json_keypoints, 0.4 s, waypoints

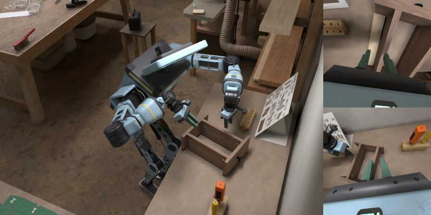R 441 -187 1127, 68 22 -70, 32 -95 1, 20. L 524 59 955, 2 1 -100, -10 -99 -1, 38. Base. Camera 1011 -1197 2312, -45 58 -68, 82 57 -5
{"right": {"points": [360.3, -214.0, 1211.7, 435.0, -168.1, 1127.4, 447.8, -206.0, 1127.6]}, "left": {"points": [521.4, 57.8, 1074.7, 520.7, 29.7, 954.5, 526.7, 87.7, 955.0]}, "base": [0.0, 0.0, 0.000]}

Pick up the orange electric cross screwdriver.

{"right": {"points": [362.7, -214.6, 1210.5, 437.1, -168.6, 1126.0, 450.0, -206.5, 1126.1]}, "left": {"points": [523.6, 57.3, 1073.7, 522.6, 29.2, 953.5, 528.6, 87.2, 954.0]}, "base": [63.3, -38.0, 0.161]}
